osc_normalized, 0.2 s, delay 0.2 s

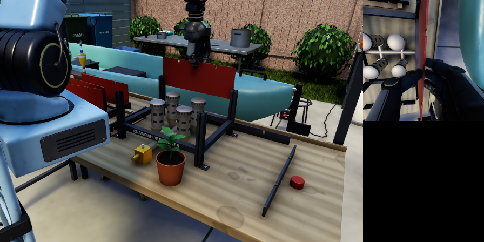R 759 136 299, 15 3 -99, 96 23 15, 0, tips 0 -12 175, 30 8 177, 0 9 178, -30 9 177. Base. Camera -96 -614 544, 65 63 -42, 71 -71 3

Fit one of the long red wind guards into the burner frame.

[0.002, 0.001, -0.164, 0.000, 0.000, 0.000, 1.00, 0.000, 0.000, 0.000, 0.000, 0.000, 0.000, 0.000, 0.000, 0.000, 0.000, 0.000, 0.000, 0.000, 0.000, 0.000]
